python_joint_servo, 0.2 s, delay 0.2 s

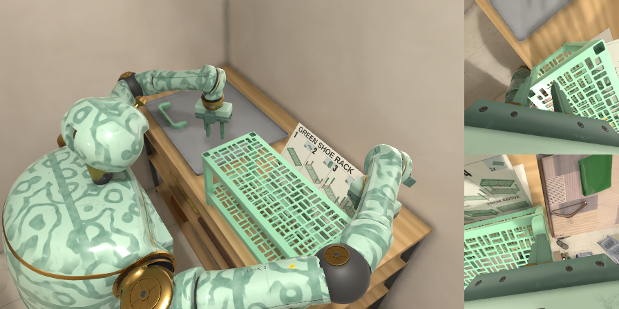R joints 116 35 -110 68 142 -107 64, 583 -274 1094, 0 0 -100, 0 -100 0, 0. L joints 93 51 -73 108 138 -131 144, 462 253 1079, 3 1 -100, 65 -76 2, 40. Torso joints 339. Base. Camera 25 -543 1825, 39 62 -68, 84 -54 -1
right.servo_j([2.027, 0.605, -1.915, 1.190, 2.477, -1.872, 1.125])
right.gripper.move(0.000)
left.servo_j([1.624, 0.891, -1.266, 1.879, 2.411, -2.285, 2.520])
left.gripper.move(0.040)
torso.move(0.339)
base.move(0.000, 0.000, 0.000)

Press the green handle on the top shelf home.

right.servo_j([2.039, 0.601, -1.919, 1.185, 2.502, -1.898, 1.137])
left.servo_j([1.630, 0.905, -1.268, 1.832, 2.407, -2.280, 2.527])
torso.move(0.338)
